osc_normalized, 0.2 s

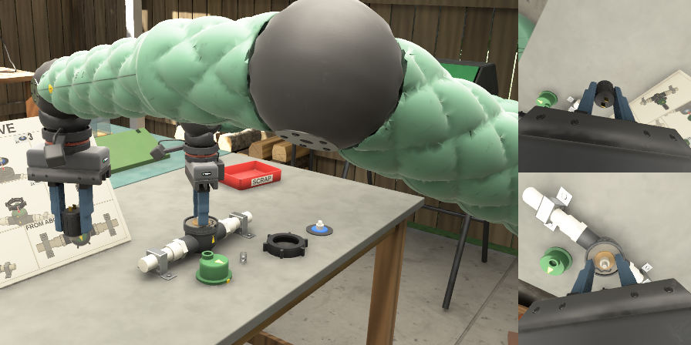R 779 299 80, 0 0 -100, 81 -58 0, 38. L 749 615 167, 0 0 -100, 85 52 0, 30. Camera 37 1082 511, 58 -76 -30, -79 -61 3

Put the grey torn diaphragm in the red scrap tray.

[-0.003, -0.001, 0.000, 0.000, 0.000, 0.000, 1.00, 0.000, 0.000, 0.000, 0.000, 0.000, 0.000, 0.71]
